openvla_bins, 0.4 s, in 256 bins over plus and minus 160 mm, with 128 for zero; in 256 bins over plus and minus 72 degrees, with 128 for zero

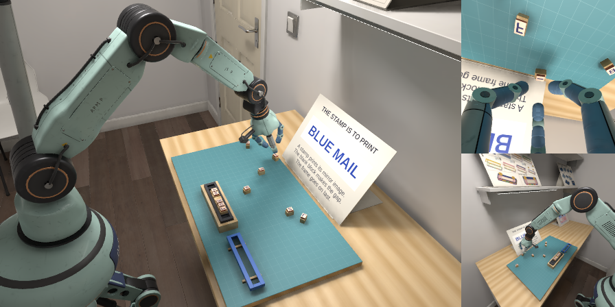R 142 -30 1142, 34 62 70, -17 -69 70, 32, tips 0 -24 146, 21 13 146, -21 12 146. Base. Camera 755, -3 -80 -60

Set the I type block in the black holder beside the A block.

142 134 147 132 136 134 58 128 128 128 128 128 128 128 128 128 128 128 128
